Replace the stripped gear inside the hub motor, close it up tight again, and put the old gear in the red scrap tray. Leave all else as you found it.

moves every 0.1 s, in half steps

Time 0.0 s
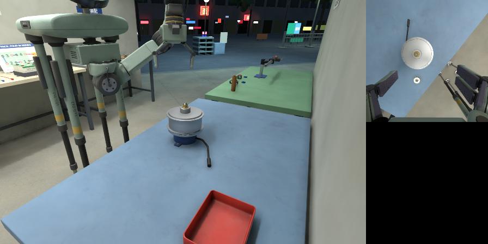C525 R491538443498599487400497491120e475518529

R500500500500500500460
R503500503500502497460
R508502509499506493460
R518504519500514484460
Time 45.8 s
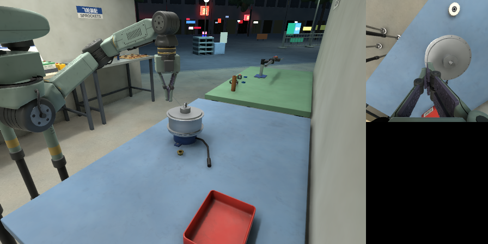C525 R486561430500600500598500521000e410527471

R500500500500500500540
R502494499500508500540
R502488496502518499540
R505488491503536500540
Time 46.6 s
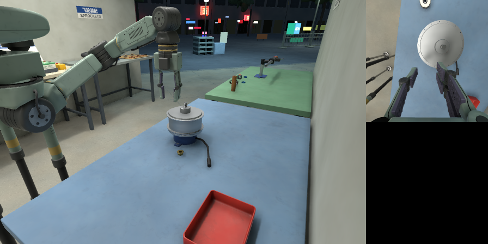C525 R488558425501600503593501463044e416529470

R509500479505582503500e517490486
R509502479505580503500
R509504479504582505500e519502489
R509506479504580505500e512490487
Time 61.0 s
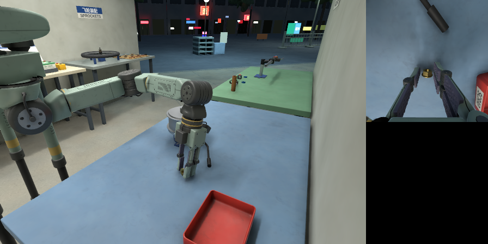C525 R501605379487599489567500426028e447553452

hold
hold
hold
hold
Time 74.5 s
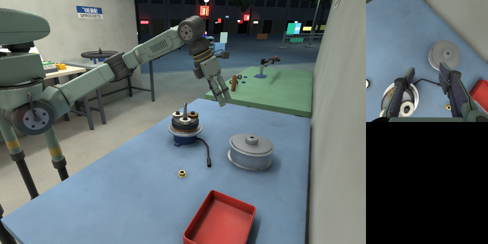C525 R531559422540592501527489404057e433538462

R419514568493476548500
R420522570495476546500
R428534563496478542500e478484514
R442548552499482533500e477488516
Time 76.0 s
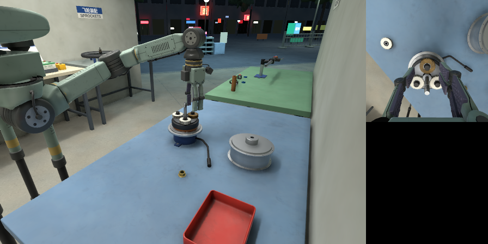C525 R510572440500600500549500413057e427537466

R500522500e495500504
R500530500e493496504
R500526500e493494504
R500516500e494498502
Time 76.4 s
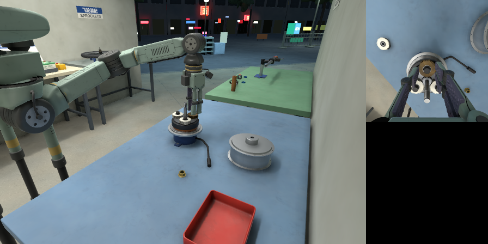C525 R510577440500600500548500412034e426537467

R498506501e498498501
Re498500501
hold
R500500500498500501472
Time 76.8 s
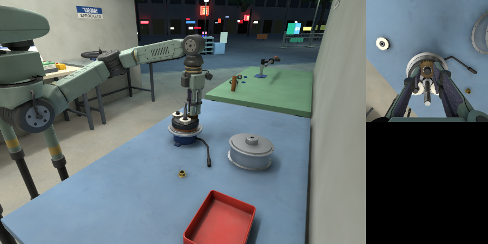C525 R509578440500600500548500412029e425537467

hold
R502500499500500500500
hold
hold
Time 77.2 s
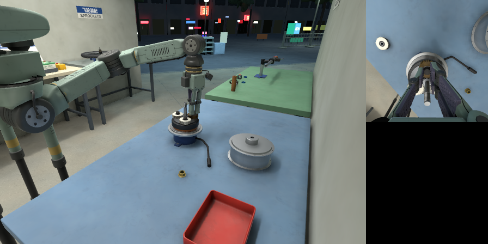C525 R510578440500600500548500412014e426537467

R500500500
hold
hold
hold
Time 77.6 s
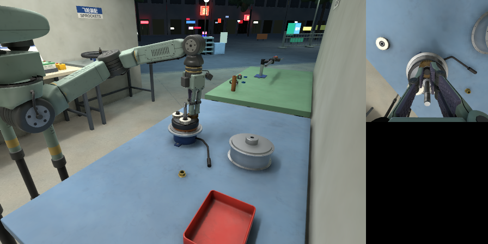C525 R510578440500600500548500412014e426537467

R500494500
R500488500
R500480500
R500472500
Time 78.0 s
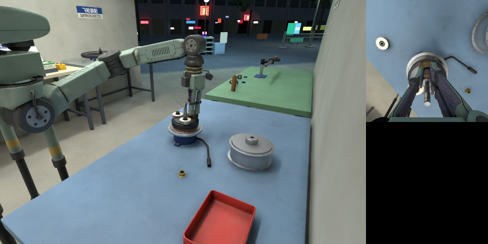C525 R510578440499600500548500412014e426537467

R499468498
R500484500
hold
hold
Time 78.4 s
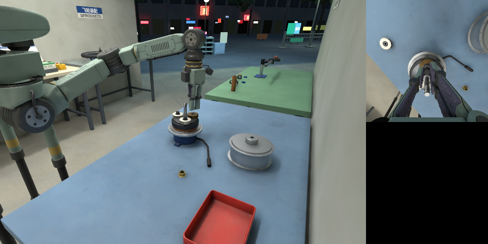C525 R510573440500600500548500412014e426534466

hold
hold
hold
R504492505
R512484511
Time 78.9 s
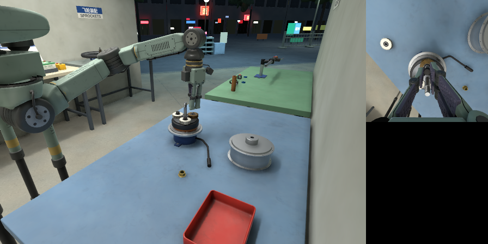C525 R510572441500600500548500412014e426534466

R528488527
R545502541
R555530553
R554556552
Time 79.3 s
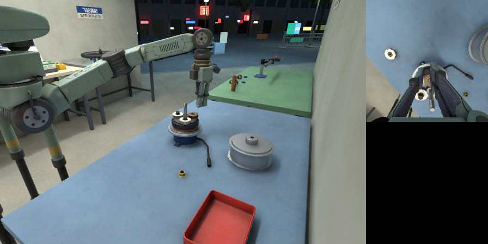C525 R519575449499600499548500412014e432535462

R543582542
R533592530
R521598519
R513594512
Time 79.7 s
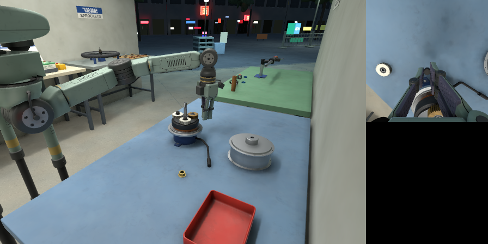C525 R525593455500600500548500412014e436544461

R507578505
R503558503
R500536500
R498526501
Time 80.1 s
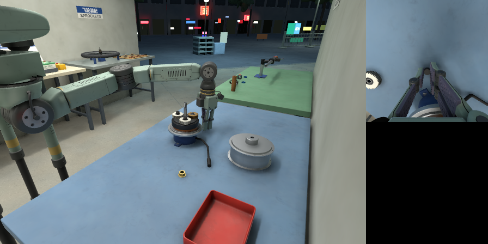C525 R526605456500600500548500412014e436551463

R500514500
hold
hold
R500502500500500500540
R500502500500500500540
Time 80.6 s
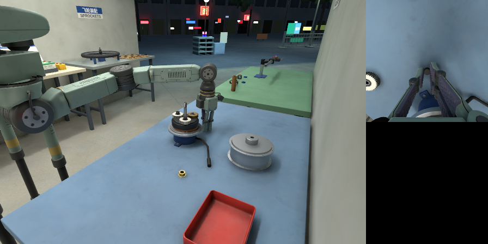C525 R526605456500600500548500412014e436552463

R500502500500500500540
R502500499500500500538
hold
hold
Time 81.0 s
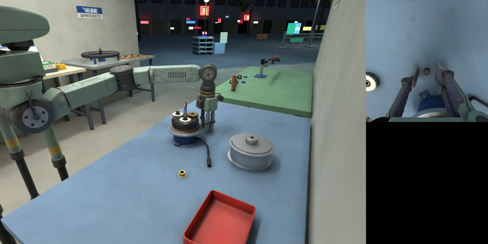C525 R526606456500600500548500412042e436552463

hold
hold
R500498500
hold
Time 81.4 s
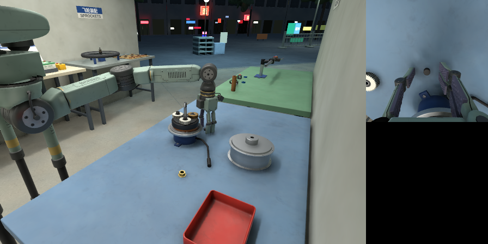C525 R526606456500600500548500412056e436552463

R500492500
R500480500
R499456498
R496428498
